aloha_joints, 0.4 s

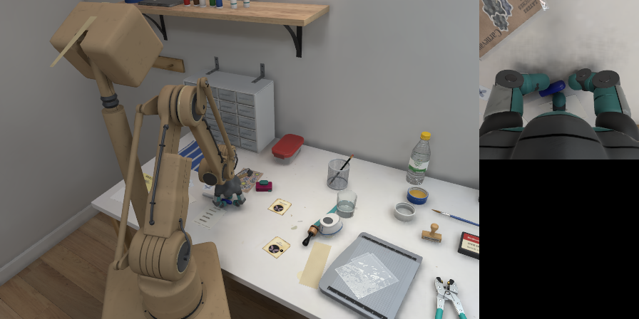R joints -62 40 155 0 90 163, 252 421 13, 0 0 -100, -18 -98 0, 31, tips 0 -26 110, 23 13 110, -23 13 110. Torso joints 14. Camera 148 -618 917, 12 82 -56, 98 -20 -8
[-1.086, 0.706, 2.714, -0.002, 1.570, 2.840, 0.24, 0.000, -0.026, 0.110, 0.023, 0.013, 0.110, -0.023, 0.013, 0.110, 0.014]

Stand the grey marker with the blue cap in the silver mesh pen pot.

[-1.086, 0.725, 2.728, -0.002, 1.570, 2.839, 0.17, 0.000, -0.022, 0.110, 0.019, 0.010, 0.110, -0.018, 0.010, 0.110, 0.014]
